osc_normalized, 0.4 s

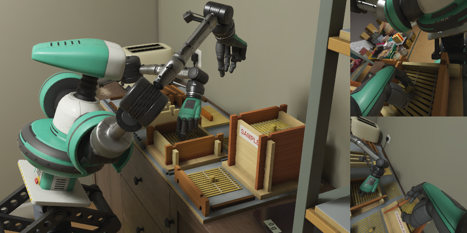R 497 -248 379, -1 0 -100, 82 57 0, 31, tips 15 24 124, 24 70 125, 6 69 125, -10 40 66, -21 39 59. L 452 -62 82, -2 -1 -100, 70 72 -2, 10, tips 15 -34 124, 24 -59 125, 6 -59 125, -10 -43 56, -22 -42 51. Base. Camera -234 -1419 842, 39 82 -41, 90 -43 0

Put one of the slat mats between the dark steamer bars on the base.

[0.000, 0.000, 0.000, 0.000, 0.000, 0.000, 0.35, 0.000, 0.000, 0.000, 0.000, 0.000, 0.000, 0.000, 0.000, 0.000, 0.000, 0.000, 0.000, 0.000, 0.000, 0.000, 0.001, -0.002, -0.014, 0.000, 0.000, 0.000, 0.75, -0.005, 0.070, 0.022, 0.008, -0.047, 0.013, 0.001, -0.035, 0.009, 0.000, 0.000, 0.000, 0.000, 0.000, 0.000, 0.000, 0.000, 0.000]
